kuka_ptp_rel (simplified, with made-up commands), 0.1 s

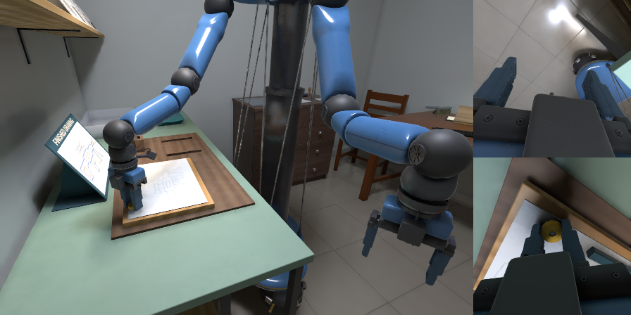R joints -12 38 40 0 -79 -1, 625 -103 49, 0 0 -100, 22 -98 0, 27. L joints 41 26 73 0 -99 -41, 467 553 115, 0 0 -100, 0 -100 0, 94. Torso joints 729. Base. Camera 922 507 481, -73 -54 -41, -60 80 1

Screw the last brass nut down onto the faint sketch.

R: PTP_REL {A1 0.03, A2 -0.04, A3 0.06, A4 0.08, A5 -0.02, A6 11.79}
R: GRIP(19.0)
L: PTP_REL {A1 -0.01, A2 -0.03, A3 0.07, A4 0.00, A5 -0.03, A6 0.01}
